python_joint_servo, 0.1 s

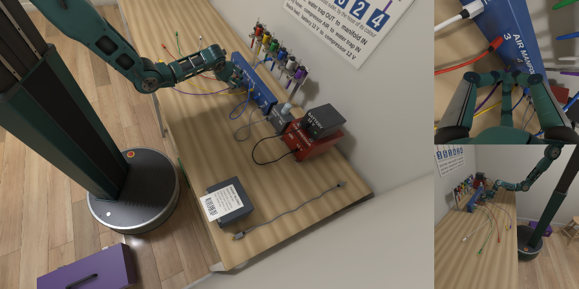R joints -37 21 77 25 -68 54, 536 351 815, 72 24 -65, 63 -63 46, 0, tips 0 -10 149, 1 0 144, -9 5 150. Torso joints 671. Base. Camera 441 -419 1432, 3 55 -84, 99 9 9
arm.servo_j([-0.641, 0.360, 1.338, 0.429, -1.190, 0.940])
arm.gripper.move(0.000)
arm.move_thumb(0.000, -0.010, 0.149)
arm.move_index(0.001, 0.000, 0.144)
arm.move_middle(-0.009, 0.005, 0.150)
torso.move(0.671)
base.move(0.000, 0.000, 0.000)

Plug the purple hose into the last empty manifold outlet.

arm.servo_j([-0.649, 0.372, 1.318, 0.413, -1.175, 0.968])
arm.gripper.move(0.035)
arm.move_thumb(-0.001, 0.017, 0.130)
arm.move_index(-0.024, -0.014, 0.117)
arm.move_middle(0.031, -0.014, 0.106)
